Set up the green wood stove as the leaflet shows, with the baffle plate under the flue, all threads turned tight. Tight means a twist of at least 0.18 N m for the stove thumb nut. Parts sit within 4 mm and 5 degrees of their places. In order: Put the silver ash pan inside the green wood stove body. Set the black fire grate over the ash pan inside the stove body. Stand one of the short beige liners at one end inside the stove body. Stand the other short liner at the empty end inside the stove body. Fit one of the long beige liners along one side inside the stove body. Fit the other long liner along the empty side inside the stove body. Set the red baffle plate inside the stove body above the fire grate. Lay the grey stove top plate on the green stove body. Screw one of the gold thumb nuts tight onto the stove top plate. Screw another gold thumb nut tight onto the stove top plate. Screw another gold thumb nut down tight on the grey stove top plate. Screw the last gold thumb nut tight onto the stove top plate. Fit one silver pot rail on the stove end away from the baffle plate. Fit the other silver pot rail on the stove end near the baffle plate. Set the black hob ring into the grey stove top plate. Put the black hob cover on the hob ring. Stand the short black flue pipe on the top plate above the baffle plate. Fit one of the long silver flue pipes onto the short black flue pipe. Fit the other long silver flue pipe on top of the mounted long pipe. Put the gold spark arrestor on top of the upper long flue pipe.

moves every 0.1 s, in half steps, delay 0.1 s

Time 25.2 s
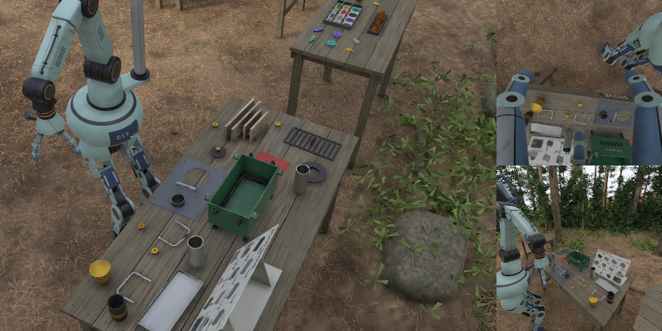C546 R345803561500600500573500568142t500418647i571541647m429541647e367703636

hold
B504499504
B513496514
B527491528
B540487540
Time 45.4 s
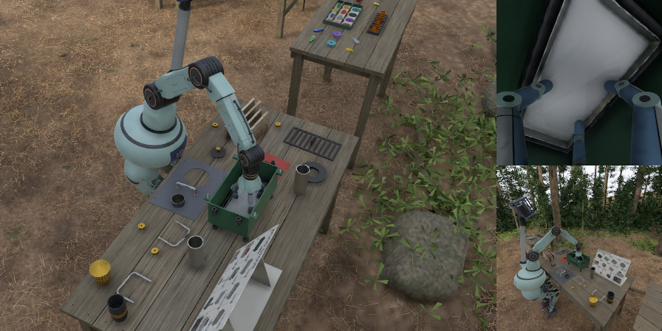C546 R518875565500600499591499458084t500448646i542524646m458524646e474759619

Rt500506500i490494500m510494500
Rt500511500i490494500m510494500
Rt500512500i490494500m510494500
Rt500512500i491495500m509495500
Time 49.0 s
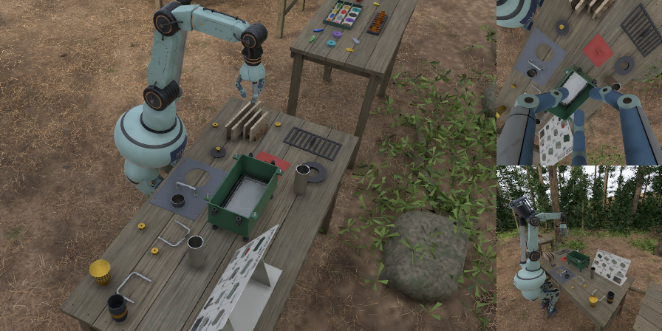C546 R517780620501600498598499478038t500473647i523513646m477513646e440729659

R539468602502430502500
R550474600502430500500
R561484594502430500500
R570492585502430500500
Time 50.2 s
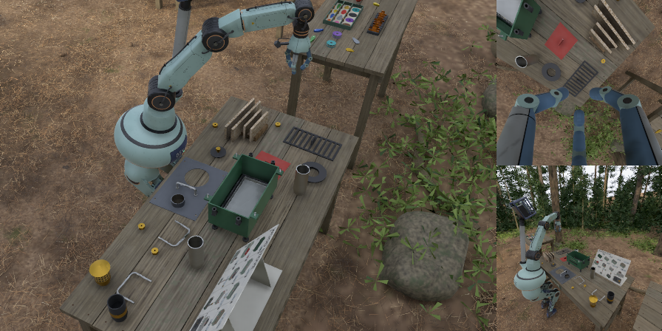C546 R565784669500600499526501597038t500473647i523513646m477513646e480747665

R579588524500432500500
R570594520500432498500
R560600515500432498500
R551602513500432498500
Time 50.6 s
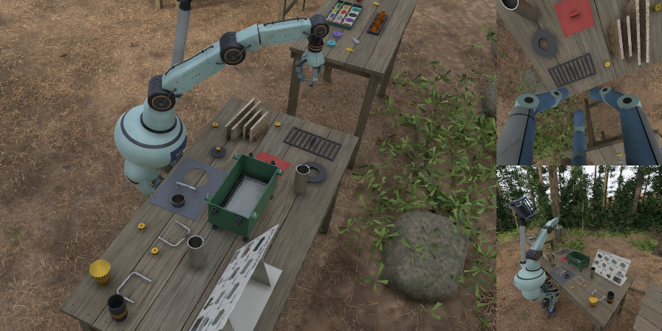C546 R581804674500600500475500597038t500473647i523513646m477513646e497764669

R543604510500432500500
R537606508500430500500
R529608507500432498500
R523608506500436498500
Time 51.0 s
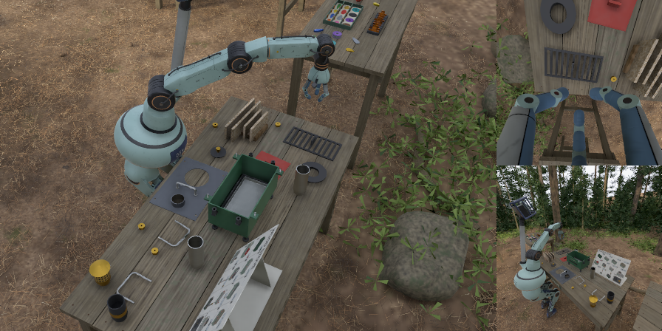C546 R590827676499600500430500572038t500473647i523513646m477513646e504775670

R517610505500452498500
R515616505500472500500
R510618502500488500500
R508614501
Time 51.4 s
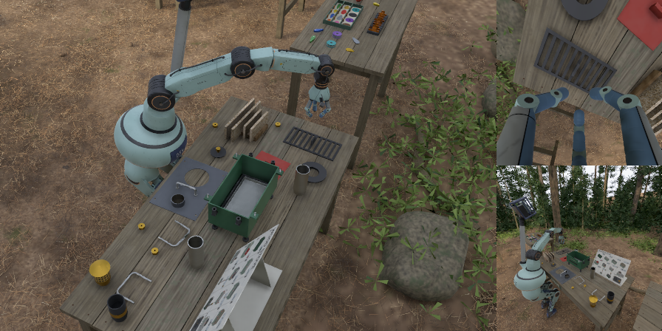C546 R594852677499600500412500547038t500473647i523513646m477513646e507781670

R504590501
R502566500
R500536500
R498520500
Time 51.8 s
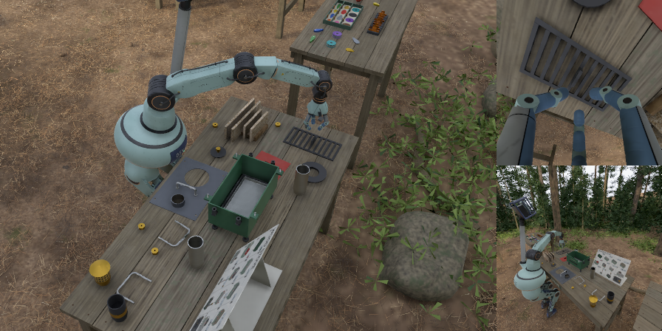C546 R595869677500600500412500547038t500473647i523513646m477513646e510788670

R500506500
hold
hold
R501514494
